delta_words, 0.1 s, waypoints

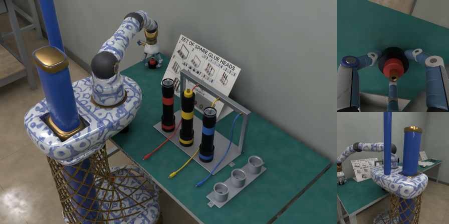R -100 1393 1927, 0 100 -1, 89 0 46, 52, tips 0 -33 146, 30 17 146, -30 18 146. Base. Camera 2132, 0 68 73, 100 0 0

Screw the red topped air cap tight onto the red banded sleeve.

R right 3 up 28 near 2 ccw 8 close 14t500525489i467481483m533481483 B500500500
